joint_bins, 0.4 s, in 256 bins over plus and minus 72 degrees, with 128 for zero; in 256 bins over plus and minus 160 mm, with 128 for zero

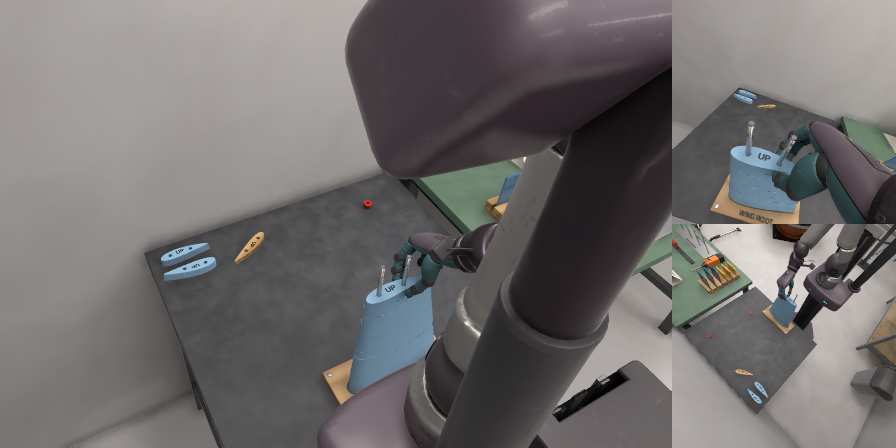R joints 72 10 19 146 78 38 -111, 307 -93 295, 6 34 -94, 99 -11 2, 17, tips 15 31 124, 23 63 125, 6 63 124, -10 43 56, -22 41 51. Torso joints 778. Base. Camera -148 334 1041, 60 -37 -71, -48 -87 4

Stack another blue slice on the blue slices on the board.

128 128 128 128 128 128 128 50 126 110 133 130 139 131 128 136 131 128 128 128 128 128 128 128 128 128 128
